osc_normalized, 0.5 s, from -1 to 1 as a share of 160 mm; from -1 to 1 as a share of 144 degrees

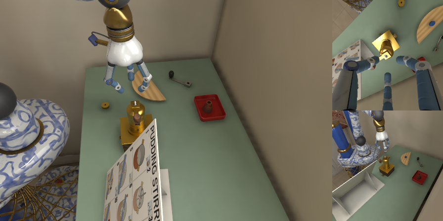R 356 -265 257, 4 -4 -100, 99 -16 5, 45, tips 0 -30 147, 26 16 146, -27 16 146. Base. Camera 83 -666 699, 48 45 -75, 72 -69 4

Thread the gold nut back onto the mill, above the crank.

[-0.008, 0.420, -0.013, -0.016, -0.007, 0.245, 0.56, 0.000, 0.025, 0.000, -0.017, -0.014, 0.000, 0.027, -0.018, 0.000, 0.000, 0.000, 0.000]
